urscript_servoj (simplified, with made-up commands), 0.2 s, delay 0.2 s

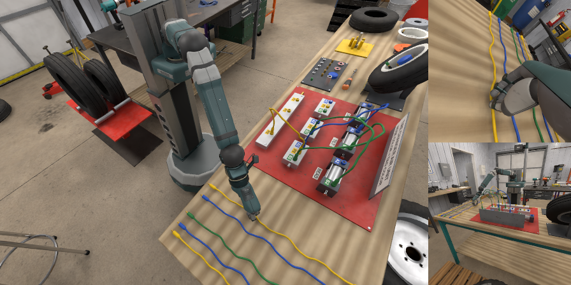R joints 29 72 61 10 0, 705 -347 869, 0 0 -100, 87 -49 1, 4, tips 15 37 124, 24 57 125, 6 56 125. Torso joints 739. Base. Camera 806 -578 1570, -45 44 -78, 77 63 -8
servoj([0.5136, 1.2544, 1.0709, 0.1659, 0.0001])
rq_move(245)
set_thumb([0.015, 0.037, 0.124])
set_index([0.024, 0.057, 0.125])
set_middle([0.006, 0.056, 0.125])
set_torso([0.739])
set_base([0.000, 0.000, 0.0000])

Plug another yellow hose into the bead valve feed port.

servoj([0.5641, 1.1237, 1.3719, -0.0012, 0.0006])
set_thumb([0.015, 0.037, 0.125])
set_index([0.023, 0.057, 0.125])
set_base([0.000, 0.000, -0.0001])
